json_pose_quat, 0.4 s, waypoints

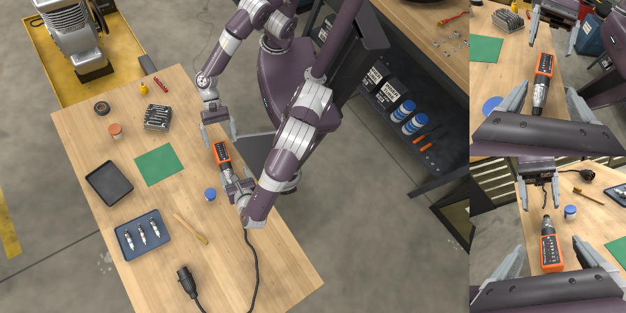R 346 200 94, -12 81 -57, 99 15 0, 94. L 321 333 93, 6 -83 -56, -98 -14 10, 75. Base. Camera 465 681 1060, -15 -39 -91, -98 18 9
{"right": {"position": [0.346, 0.200, 0.094], "rotation": [0.351, -0.576, -0.673, -0.304], "gripper": 0.094}, "left": {"position": [0.321, 0.333, 0.093], "rotation": [0.339, 0.683, -0.560, 0.324], "gripper": 0.075}, "base": [0.000, 0.000, 0.000]}

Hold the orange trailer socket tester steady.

{"right": {"position": [0.346, 0.201, 0.090]}, "left": {"position": [0.320, 0.333, 0.089]}}
